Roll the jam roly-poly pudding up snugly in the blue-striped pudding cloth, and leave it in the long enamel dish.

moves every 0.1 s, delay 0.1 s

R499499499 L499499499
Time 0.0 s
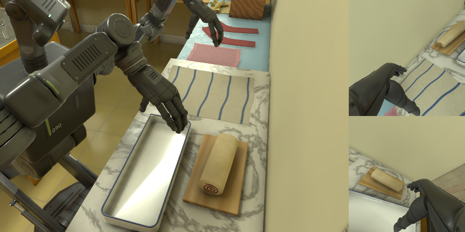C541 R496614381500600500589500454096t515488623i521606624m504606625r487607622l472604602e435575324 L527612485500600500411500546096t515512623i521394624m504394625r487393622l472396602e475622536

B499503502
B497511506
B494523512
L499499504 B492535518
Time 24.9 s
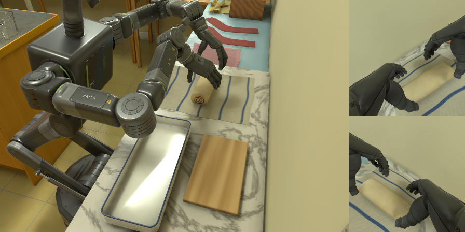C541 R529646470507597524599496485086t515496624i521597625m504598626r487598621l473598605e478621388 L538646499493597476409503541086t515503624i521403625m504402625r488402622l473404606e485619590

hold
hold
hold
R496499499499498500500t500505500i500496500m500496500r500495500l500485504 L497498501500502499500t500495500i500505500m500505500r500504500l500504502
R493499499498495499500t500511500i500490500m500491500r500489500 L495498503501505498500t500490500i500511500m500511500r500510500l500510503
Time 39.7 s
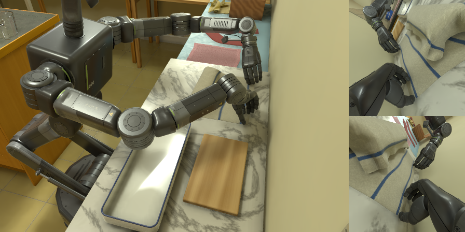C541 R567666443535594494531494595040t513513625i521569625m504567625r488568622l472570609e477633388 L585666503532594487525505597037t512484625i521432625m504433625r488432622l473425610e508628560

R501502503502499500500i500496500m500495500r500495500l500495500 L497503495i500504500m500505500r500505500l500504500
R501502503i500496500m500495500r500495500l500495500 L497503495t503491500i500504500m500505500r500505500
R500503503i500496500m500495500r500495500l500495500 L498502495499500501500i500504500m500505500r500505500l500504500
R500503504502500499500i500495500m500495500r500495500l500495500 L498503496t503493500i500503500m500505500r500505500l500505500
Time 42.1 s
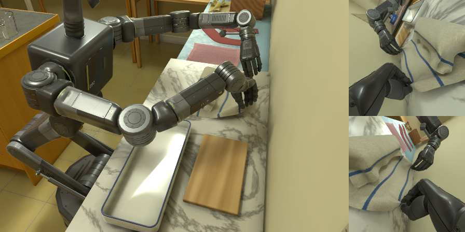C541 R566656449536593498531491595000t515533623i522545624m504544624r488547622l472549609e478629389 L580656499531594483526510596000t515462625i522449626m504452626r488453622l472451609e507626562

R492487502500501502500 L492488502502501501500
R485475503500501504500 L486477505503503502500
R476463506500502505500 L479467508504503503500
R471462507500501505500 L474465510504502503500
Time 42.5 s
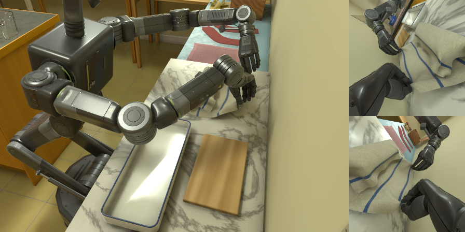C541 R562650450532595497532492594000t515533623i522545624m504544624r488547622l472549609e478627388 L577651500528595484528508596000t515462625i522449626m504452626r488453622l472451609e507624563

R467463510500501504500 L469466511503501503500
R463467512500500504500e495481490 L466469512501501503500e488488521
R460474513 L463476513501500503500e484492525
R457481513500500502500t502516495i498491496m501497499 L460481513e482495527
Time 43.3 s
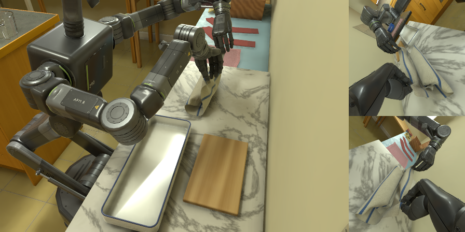C541 R530633460529596496534493594000t516533623i523546624m504544624r488547622l472549609e472616378 L548635510526596486529506595000t515462625i522449626m504452626r488453622l472451609e493618582

R459525513497500493500t503526489i497485492m501494496 L461522513497500493500
R466530511497500493500t504529487i498482491 L467528511497501493500
R474533508498500493500t504530486m502494496 L474529509497500493500
R480531506498499494500i497481490 L480528506498500493500
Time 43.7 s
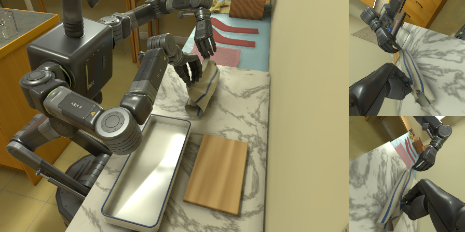C541 R516644464538592493533494594000t515534623i521546624m503543624r488547622l472549609e470620373 L534644515535592483530506595000t515462625i522449626m504452626r488453622l472451609e477622596

R485527504498499495500t504527488i497483491 L485524504498500494500
R488521503499500496500t503519493i498487494m501497498 L489520503498501496500
R493513502499500497500t502511496i499491496m501499499 L493511502
L497504500500500499500
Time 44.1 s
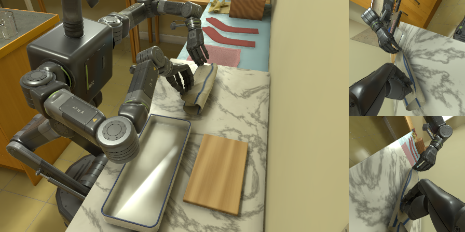C541 R510654466545589491532493594000t515534623i521547624m503544624r488547622l472549609e469627372 L529654517542589481530506595000t515462625i522449626m504452626r488453622l472451609e466623602

L499499499
hold
Ri497493497
hold
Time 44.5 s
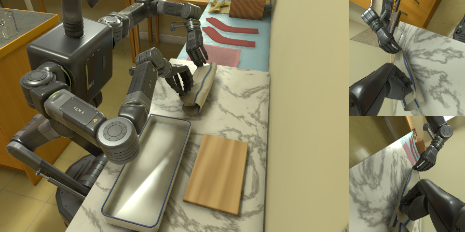C541 R510655466545589491532493595000t515533623i521546624m504544624r488547622l472549609e469628372 L529654517542589481530506595000t515462625i522449626m504452626r488453622l472451609e465623602

R498498499t501511497i498495498m501500500r499502500l500501500 L499498500t504466483i497520491m501509495r500498501l500498501
R496497499t501494503i501514504m499518506r498515504l495513503 L497497501t501488496i499498500m499490502r498481505l495486503
R494496499t500469503i501537505m499546505r497545504l494538501 L496496503t500527503i500464503m499459504r498459504l495462501
R493496499t501458501i501556499m500555500r498552500l500548494 L495495503t500549499i500451500m500448501r498451499l500452493
R493494499i499543496m501538496r502535497l504533493 L495494504t500550498i499457498r501466497l503467493
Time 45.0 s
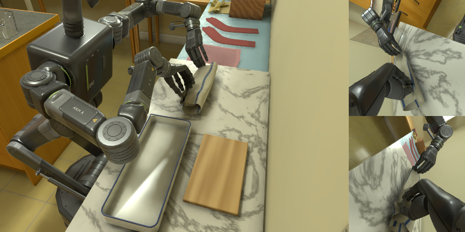C541 R509654466545589491532493595043t515516627i522571629m503576630r485578627l466576612e469627372 L528654518542588481530506595030t515473627i522431629m503426630r485423627l466424612e464622602

R492489498t500480497i499524495m501517497r503514497l503515494 L494489505i499475495r503485497l504482493
R491482498501501500500m500508498r502508497l503508495e499486497 L493482506t500510497i500488496m500491497r502490497l503492496
R490475497501503501500i500506498 L493475505499498501500m500494498
R493472497503506502500i500503499l502504498 L495472504499495503500
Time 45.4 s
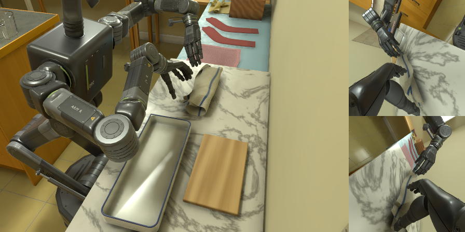C541 R506649466545589491533493594096t515488623i521604625m504605626r487604623l471602603e468624371 L526649520542588481530506595096t515512623i521397625m504396626r487396623l472397603e462622603

R499476498505510503500 L500476501498489506500
R505483498507514504500 L504483497497485508500
R508488499508517505500 L507487494497483510500
R509489499509517505500 L507488493496483510500
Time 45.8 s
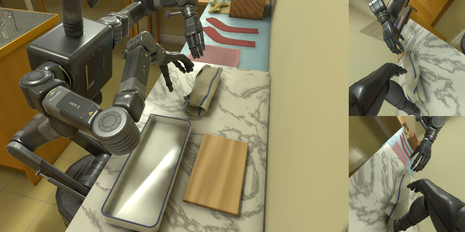C541 R506641465539591491547488588096t515488623i521606624m504607625r487606622l472604602e469619372 L526641520537591484514511598096t515513623i521398625m504394625r487393622l472396602e463621603

R509491499509517505500 L507490492496483509500
R509492499509517505500 L506492492497483509500
R509494500509517505500 L505495490497483509500
R510497501509517505500 L505497489497483509500
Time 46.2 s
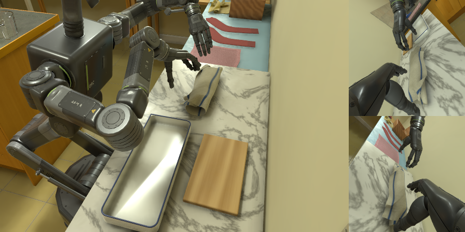C541 R510638465530595494567483572096t515488623i521606624m504607625r487606622l472604602e470618374 L529637518528595487489517598096t515513623i521398625m504394625r487393622l472396602e467621601

R511500502508517505500 L504500488496483509500
R511501502508517505500 L505500487496483509500
R511501501508517505500 L505501487497483509500e510497496
R511501501509517505500 L505501487497483509500
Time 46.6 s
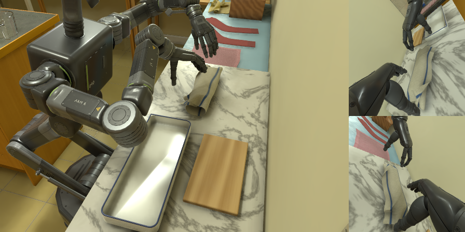C541 R515638466522598499584482552096t515488623i521606624m504607625r487606622l472604602e473619378 L531638513519597487464519591096t515513623i521398626m504394625r487393622l472396602e471622599

R511502501509516505500e505501509 L504501487497484509500
R510502502508516505500 L504502487496484509500
R510501502508517505500 L504502487496483509500
R510501502509517505500 L504503488497483509500
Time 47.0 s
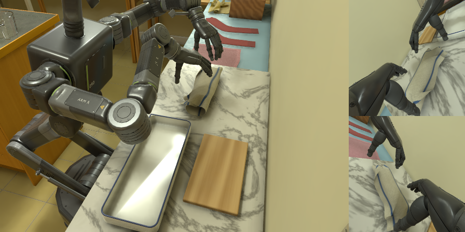C541 R519639467515599506594484529096t515488623i521606624m504607625r487606622l472604602e475620382 L534639508509599486442517580096t515513623i521398626m504394625r487393622l472396602e475620597

R511501501509517505500 L504502487497483510500
R511502501508517505500 L504502487497483509500
R510502502508517505500 L504502487496483509500
R510502502508516504500 L504502488496484509500
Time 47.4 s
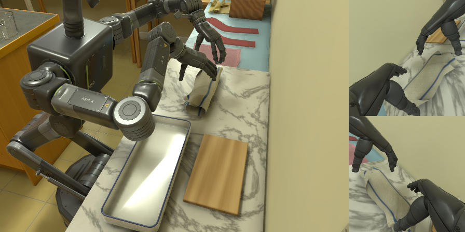C541 R524640469510598515599489504096t515488623i521606624m504607625r487606622l472604602e477621386 L536641503500598482423511563096t515513623i521398625m504394625r487393622l472396602e481620593

R509501501507514504500 L504501490497485508500
R507501500506511503500 L503500491498488506500
R504500500504508502500 L501500494499492504500
R501500500503505501500 L500499496499495503500
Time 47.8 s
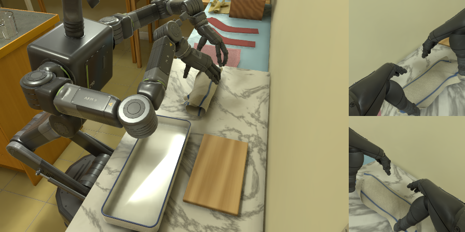C541 R528641470508597523599496485096t515488623i521606624m504607625r487606622l472604602e479623390 L537641499494597477412505547096t515513623i521398626m504394625r487393622l472396602e485620590

R499499500
hold
R499499499500500500500 L499499499
hold
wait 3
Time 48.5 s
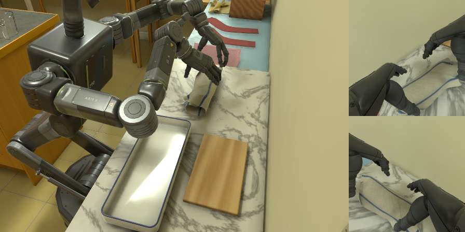C541 R528641470508597524598497482096t515488623i521606624m504607625r487606622l472604602e479624391 L537642499492597476410504544096t515513623i521398625m504394625r487393622l472396602e486620589

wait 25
R499509497 L498509497
R499520495500499500500 L498520495500499500500
R499528495e496515492 L498529495
R500529497 L499529497
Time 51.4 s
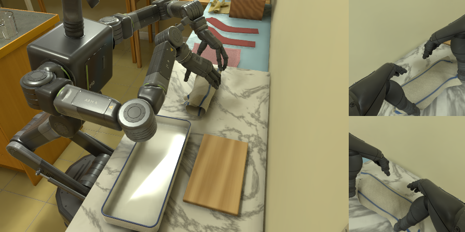C541 R528647469507597524598497483096t515488623i521606624m504607625r487607622l472604602e478626390 L537647498493597476410504543096t515513623i521398625m504394625r487393621l472396602e486621589

R499528499 L499528499
R499527500 L499527500
R499523499 L498523500
R499520499 L498519499
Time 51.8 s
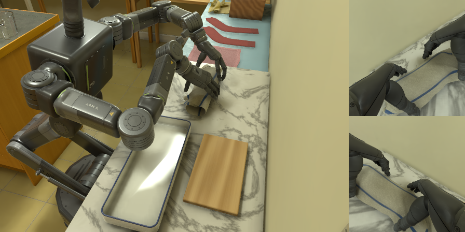C541 R528658469507597524599497483096t515488623i521606624m504607625r487607622l472604602e477633388 L537659497492597476410504543096t515513623i521398625m504394625r487393621l472396602e485624590

R498512499 L499511499
hold
hold
hold
hold
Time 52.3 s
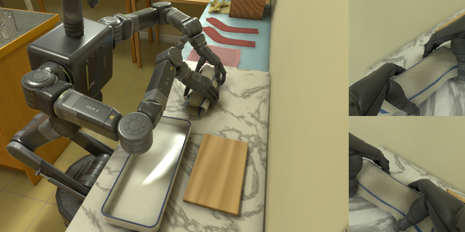C541 R528663468507597524598497483096t515488623i521606624m504607625r487607622l472604602e476636387 L537663497493597476410504543096t515513623i521397625m504394625r487393621l472396602e485626590

Rt500508502i500498501m500497500r500498500l500499501 Lt500492502i500501500m500502500r500502500l500501501
Rt500511501i500495501m500495500r500495500l500497502 Lt500489502i500503500m500505500r500505500l500503502
Rt500509501m500495500r500495500 Lm500505500r500505500
Rt500506500i500494500m500495500r500495500l500497501 Lt500494500i500500499m500505500r500505500l500503501
Rt500506500i500494500m500495500r500495500l500497502 Lt500496500m500505500r500505500l500503502
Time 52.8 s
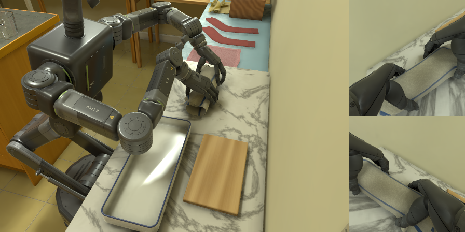C541 R528663468507597524598497483088t515498624i521601625m504602625r487601622l472601604e476636387 L538663497493597476410504543087t515502625i521402627m504399625r487398622l472399604e485626590

Rt500506500i500494500m500495500r500495500l500499501 Lt500496500m500505500r500505500l500504502
Rt500506500i500493500m500495500r500495500l499501500 Lt500495500i500494498m500505500r500505500l500505502
Rt500506500i500493500m500495500r500495500l500498501 Lt500495500m500505500r500505500l500503501
Rt500506500i500493500m500495500r500495500l500496502 Lt500495500m500505500r500505500l500502501
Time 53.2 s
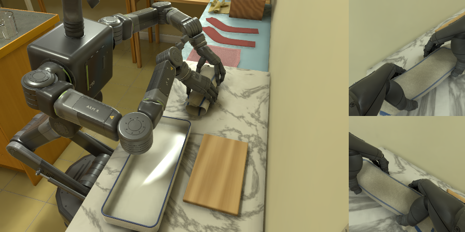C541 R528663469507597524598497483075t515504624i521594625m504595625r487595622l472600605e476636387 L537663497493597476410504543081t515499624i521401626m504405625r487405621l473405607e485626590

Rt500506500i500492500m500495500r500495500 Lt500495500m500505500r500505500l500504502
Rt500501500i500497501m500495500r500495500l500497502 Lt500494500m500505500r500505500l500510502
Rm500495500r500495500l500496502 Lt500498500i500496499m500505500r500505500l500504501
Rm500495500r500495500 Lt500499500m500505500r500505500l500504500
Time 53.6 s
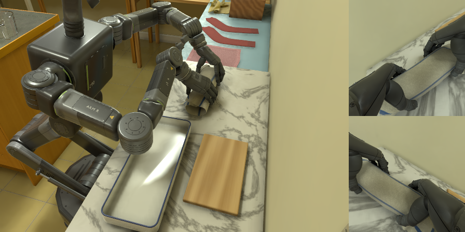C541 R528663469507597524598497483073t515504624i521593625m504590625r487588621l472595607e476636387 L537663497493597476410504543077t515498624i521400626m504411625r488411621l473412609e485626590

Ri500499500m500495500r500495500l500496501 Lm500505500r500505500l500506500
Rm500495500r500495500l500492501 Lm500505500r500505500
Rt500502500m500495500r500495500l500492501 Lm500505500r500505500l500506500
Rm500495500r500495500l500493500 Lm500505500r500505500l500506500
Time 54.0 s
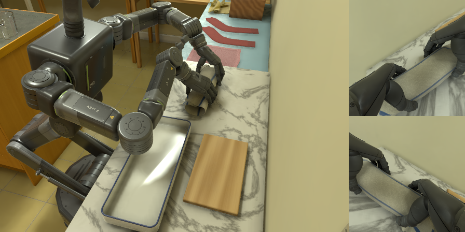C541 R528663469507597524598497483073t515502624i521592625m504588625r487585622l473587609e476636387 L537663497492597476410504543080t515500624i521396625m504414625r488416622l473418609e485626590

Rm500495500r500495500l500494500 Lm500505500r500505500l500506500
Rm500495500r500495500l500494500 Lt500497501m500505500r500505500l500506500
Rl500494500 Lm500505500r500505500l500507500
Rm500495499r500495500l500494500 Lt500497501m500505500r500505500
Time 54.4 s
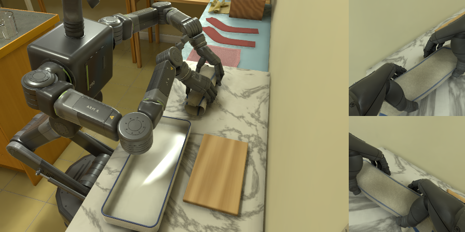C541 R528663469507597524599497483074t515501624i521592625m504586626r487583622l473579609e476636387 L537663497492597476410504544081t515503624i521396625m504417626r487420622l473422609e485626590

Rt500503500r501500500l500494500 Lt500497501m500506500r500505500l500501500
Rl500494500 Lt499497501r500505500
Rt500507501i500497501m500499500l500511500 Lt499497500m500506499r500506500
Rt500512501i500495501m500498500r500499500 Lt499497501m500507499
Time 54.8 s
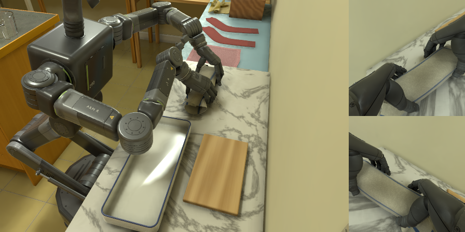C541 R528663469507597524599497483073t516501624i521592625m504586625r488584622l472572609e476636387 L538663497493597476410504543083t516506624i521396625m504420626r487423622l473424609e485626590

Rt500516500i499493500m500496499l500510500 Lr500506499
Rt500515500 Lt499495501m500502499r500499500l500496501
Rr500499500 Lt499489502i500502501m500503499r501490499l500489500
Rt500515500l500499500 Lt499485502i500505502m500504499l500490500
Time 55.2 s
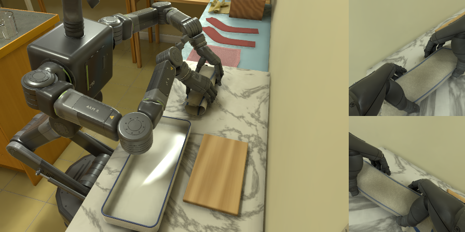C541 R528663469507597524599497483071t515502624i521589625m504587625r488585622l472585609e476636387 L537663497493597476410504543083t516507624i521397625m504420626r487423622l473420609e485626590

Ri500494500 Lt500484502i500505502m500506499
R500497499 L499497499
R499487499 L499487499
R499474499 L499474499r500501500l500501500
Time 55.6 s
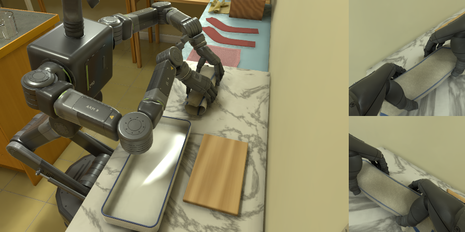C541 R528662468507597524598497483071t516502624i521590625m504587625r488585622l472584609e476636387 L537663497492597476410504543076t515501625i521402627m503416627r488415621l473412609e485626590

R498458498m500494500e504475502 L498458498e505486496
R496450495e503470500 L496450495
R490453483500499499500e497475490 L490453483
R484466468e488486475 L483466469501499500500r500499500
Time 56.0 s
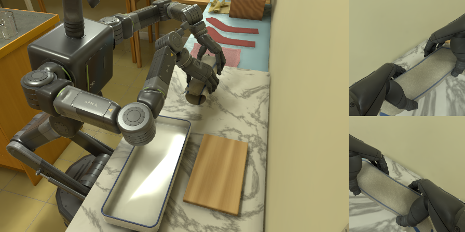C541 R528646467507597524598497483071t516503624i521590625m504587625r488585622l472584609e478628388 L537647496493597476410504543076t515500625i521402627m503416627r488416621l473413609e486622589

R479483456e480497463 L478482457
R477492451500499500500e474503459 L476492452500499500500
R476499450e470507458 L475498451500499500500
R475498451500499500500e466507458 L475498451r500501500
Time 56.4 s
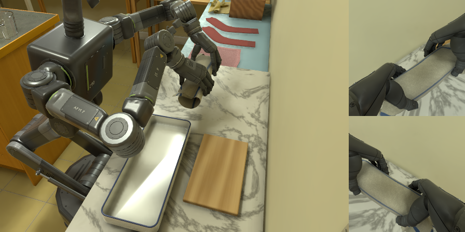C541 R520641450507597524599497484071t516503624i521590625m504587626r488585622l472584609e471625375 L529641479493597476410504542076t515500625i521402627m503416627r488415621l473413609e496617578

R475499452500499500500e463507460 L475499452500499500500
R476498451e459506462 L475498452
R476499450499499500500e454506463 L474498451500499500500
R476499450e450505465 L475498451r500499500
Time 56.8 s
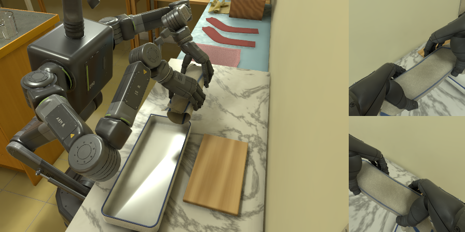C541 R512641430507597524599496485071t516502624i521590625m504587626r488585622l472584609e456628358 L520641460494597476409504542076t515500625i521402627m503416627r488416621l473413609e507614561

R476499450500499500500 L475498451500498500500
R476498451 L475498452m501510498
R476499452500499500500r500499499 L475499453
R476498452 L475499454r500501500
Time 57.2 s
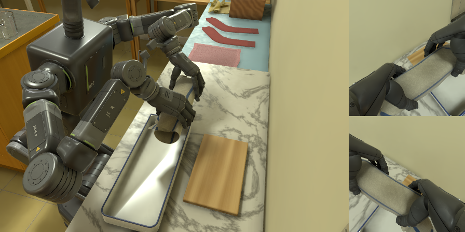C541 R503641410507597525599496486071t515502624i521590625m504587626r488585622l472584609e436630345 L510641439494597476408504540076t515500625i521402627m504416627r488415621l473413609e513610539

R477498453 L476498454500499500500e497491445
R476498452499499501500 L475498453e492490443
R477499452r500498500 L475498453500499500500e489491446
R477499453500499500500 L476499454r500499500e486495447
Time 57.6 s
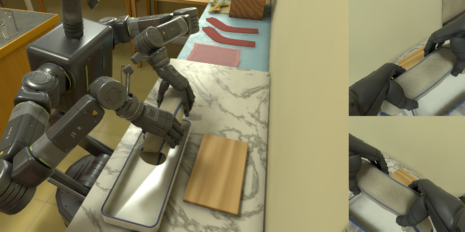C541 R494641390506597524599497488071t515503624i521590625m504587626r488586621l472584609e412629338 L501641420494597477408504539076t516500625i521402627m504416627r488416621l473413609e513607516

R477500453 L476500454499499500500e482489451
R478503456500499500500 L477502457e478479457
R483509468 L483509469499499500500e480479468
R490517482 L490517483r500501500e489492482
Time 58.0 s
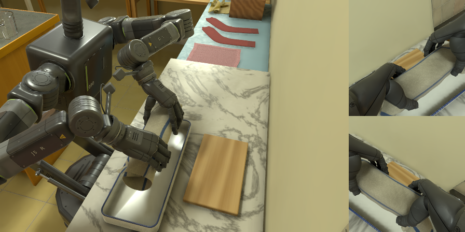C541 R486643371506597525599497489071t515502624i521590625m504587626r488586621l472584609e390623338 L492643401494597476408504538076t516499625i521402627m504415627r488415621l473413609e507602496

R497514494 L497514495e496502491
Le499502497
L500499502
R498498501
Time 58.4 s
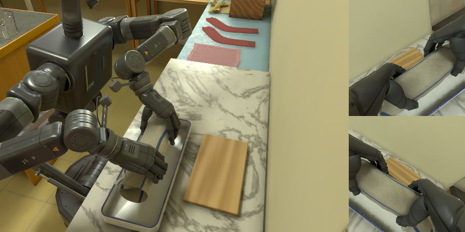C541 R484648368506597525599497489071t515502624i521590625m504587626r487586621l472584609e384621339 L491648398494597476407504538076t516499625i521402627m504415627r488416621l473413609e504600492

R498498501 Lr500499500
hold
hold
L501497504
L501497504r500501500
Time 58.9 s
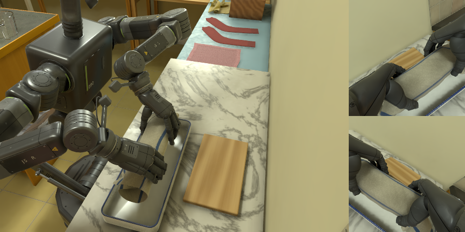C541 R484648368506597525599497489071t515502624i521590625m504587626r487586621l472584609e383621340 L491648398494597476407504538076t516499625i521402627m504415627r488415621l473413609e504600492

hold
hold
hold
hold
R499510500 L500510502r500499500
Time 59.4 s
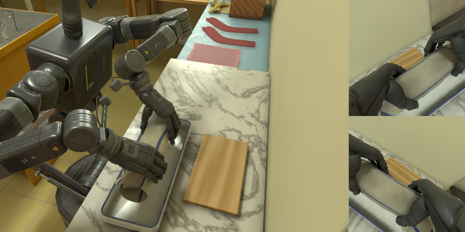C541 R484648368506597525599497489071t516503624i521590625m504587626r488585621l472584609e383621340 L491648398494597476408504538076t516500625i521402627m504415627r488416621l473413609e504600492

R499521501 L500521502
R499527501 L499528502
R499525500 L500525502
R499522500 L500521502r500501500e503524496
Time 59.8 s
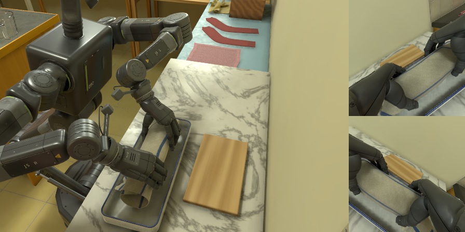C541 R484656368506597525599497489071t516502624i521590625m504587626r488585621l472584609e382620340 L491656398494597476408504538076t516499625i521402627m504415627r488415621l473413609e505604491

R499517501 L500517503
R499509501 L499509503
hold
L499501502
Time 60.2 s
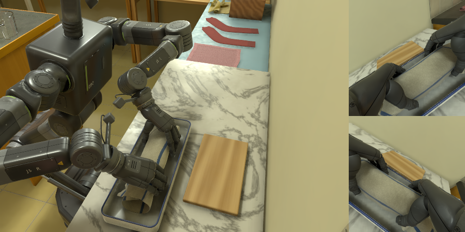C541 R484662368506597525599496489071t516503624i521590625m504587626r488585621l472584609e381620340 L491662398494597476407504538075t517499625i521402627m504415627r488416621l473413609e506611491

Lr500499500
hold
R500498501t499514500 L500498501
Rm500494499l500499500
Lr500501500
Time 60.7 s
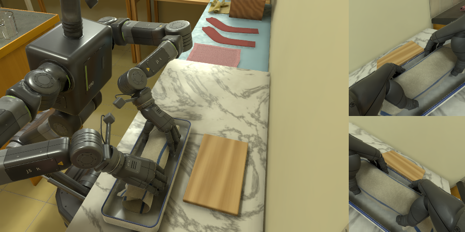C541 R484662368506597525599497489070t516503624i521590625m504587626r488585621l472584609e381620340 L491662398494597476407504538075t517499625i521402627m504416627r488415621l473413609e506611491

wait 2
L499498501
hold
Lr500499500
hold
Rm501495500l500501500 Lm500509498l500499500
Rt499507501i500498501m500501500r500504501l500506499 Lt499496501i500499500m500502499r500495501l500496499
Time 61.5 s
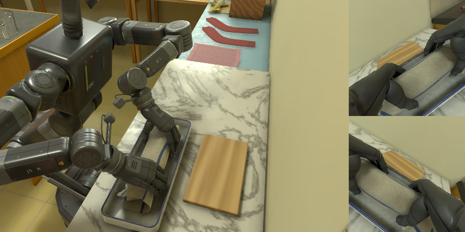C541 R484662368506597525599497489070t516503624i521590625m504586625r487585621l472583609e381620340 L491662398494597476407504538075t517499625i521402627m504416627r488415621l473413609e506611491

Rt499496501i500506501m500509500r500511501l500513497 Lt499504500i500498499m500491499r500489500l500491497
Rt499490500i500509500m500513499r500513500l500514496 L500499502t499507499i500498499m500486499r500487500l500491497
Rt499489499i500509499m500512499r500511499 Lt499508499m500485499r500490499l499491497
Rm500506500l500505498 Li500496498m500492499
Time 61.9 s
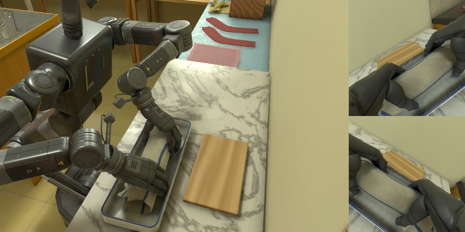C541 R484662368506597525599497489086t515497625i521598626m504597625r487597622l472598606e381620340 L492662398494597476407504538086t516504625i521403627m504404626r488403622l473403606e506611491

Rt500498500i500501500l500502499 Lt499502500i500496498l500498499
Lt500498500i500494498m500501500r500502500l500501501
L499499501t500493501i500497499m500502500r500504500l500502501
Rm501501500 Lt500489502i500499500m500504501
R500497501 L499496501t500491501i500501500l500502501
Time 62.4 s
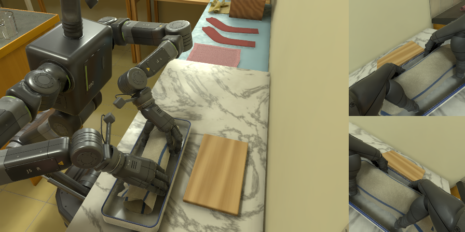C541 R484662368506597525599497489092t515493624i521600625m504600626r487601621l472600605e381620340 L492662398494597476407504538089t515505625i521402626m504400625r488402621l472402606e506611491

R499490501 L499489502t500496501i500499500m500502500r500501500
R499481501 L500481502t501500500r500502500
R499473501 L500473502t500502500l500501501
R499468501 L500468501t500503499i500499500
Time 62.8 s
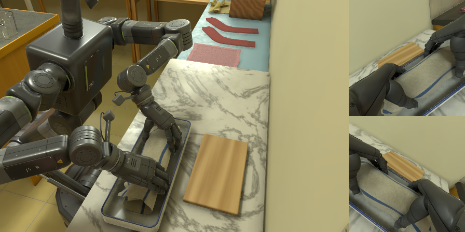C541 R484659368506597525599497489093t515493624i521600625m505601626r487601621l472600605e381620340 L491659398494597476407504538082t515499626i521401626m504404625r488404621l472404606e506610491

R499466501m499500500 L499466502t500507498i500498499m500496500r500497500l500498499e496480501
R499463499 L500464504i500497499r500494500l500495498e494470504
R498460495 L501460507e491458508
R497456491 L502456511t500502500e489454514
